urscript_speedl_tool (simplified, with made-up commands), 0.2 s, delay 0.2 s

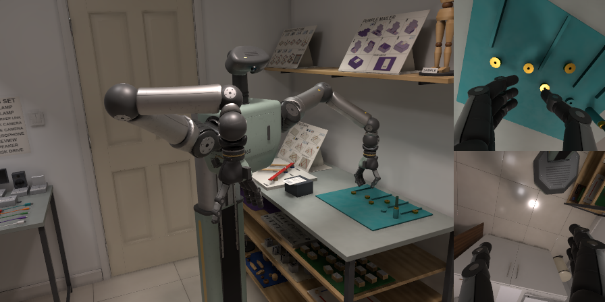R 2 428 929, -1 100 0, 74 0 67, 126, tips 0 -75 145, 23 74 147, 0 74 147, -23 74 147. L 677 701 1745, -3 100 2, 67 3 -74, 38, tips 0 29 145, 23 -27 147, 0 -27 147, -23 -27 147. Base. Camera 800, -1 27 96, 100 5 0

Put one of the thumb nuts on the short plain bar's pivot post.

right: speedl(in_tool([0.005, 0.003, -0.002, 0.00, 0.00, 0.00]), a=5)
right: rq_move(0)
right: set_thumb([0.000, 0.000, 0.000])
right: set_index([0.000, 0.000, 0.000])
right: set_middle([0.000, 0.000, 0.000])
right: set_ring([0.000, 0.000, 0.000])
left: speedl(in_tool([0.002, -0.003, 0.001, 0.00, 0.00, 0.00]), a=5)
left: rq_move(179)
left: set_thumb([0.000, 0.000, 0.000])
left: set_index([0.000, 0.000, 0.000])
left: set_middle([0.000, 0.000, 0.000])
left: set_ring([0.000, 0.000, 0.000])
set_base([0.004, -0.003, 0.00])
